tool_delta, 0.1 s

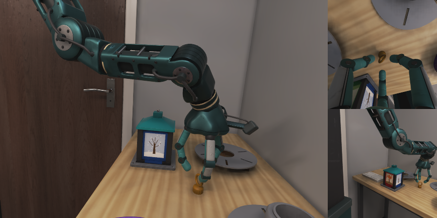R 100 215 400, -1 100 0, -84 -1 -55, 42, tips 0 -30 153, 25 15 153, -25 15 153. Base. Camera 275, 1 19 98, 100 -7 0

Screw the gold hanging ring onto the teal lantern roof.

R500500505500501500500t500500500i499500500m500500500 B500500500
